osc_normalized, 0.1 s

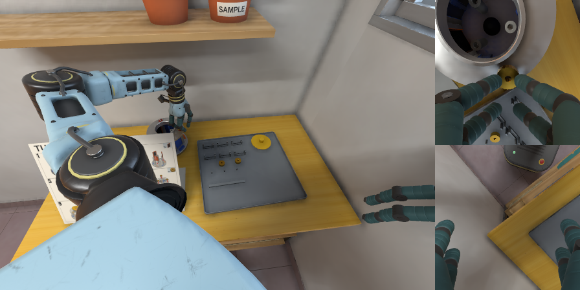R 401 -100 1161, 0 0 -100, -29 96 0, 112, tips 19 -66 131, 19 66 131, -19 66 131, -19 -66 131. L 339 569 952, 0 1 -100, 91 40 0, 12, tips 19 15 131, 19 -14 130, -19 -14 131, -19 14 131. Base. Head 49 50. Camera 101 58 1467, 42 49 -76, 76 -65 0

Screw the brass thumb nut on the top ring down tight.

[0.000, 0.000, 0.000, 0.000, 0.000, 0.000, -1.00, 0.000, 0.000, 0.000, 0.000, 0.000, 0.000, 0.000, 0.000, 0.000, 0.000, 0.000, 0.000, -0.025, 0.004, 0.000, -0.001, -0.004, -0.325, 0.74, 0.000, 0.000, 0.000, 0.000, 0.000, 0.000, 0.000, 0.000, 0.000, 0.000, 0.000, 0.000, 0.000, 0.000, 0.000, 0.000, 0.000]
